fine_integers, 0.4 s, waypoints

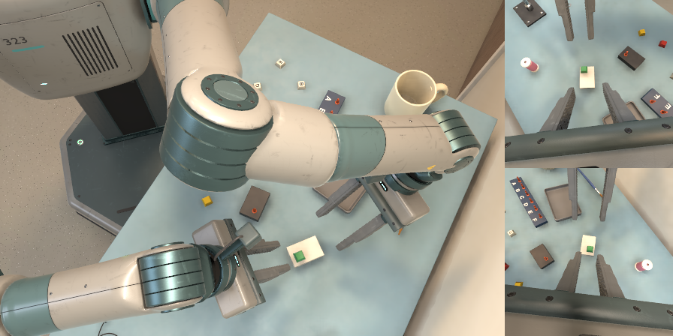R 547 260 105, -8 56 -82, 99 13 0, 30. L 519 376 84, 13 -51 -85, -97 -23 -1, 56. Camera 663 190 895, -33 9 -94, 26 97 0
54718,25958,10482,-17391,-19814,-5338,3037,51895,37587,8365,21439,-17014,6249,5600

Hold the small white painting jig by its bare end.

54722,27878,8781,-17421,-19803,-5415,3037,52971,36463,6738,20556,-18121,5624,5600
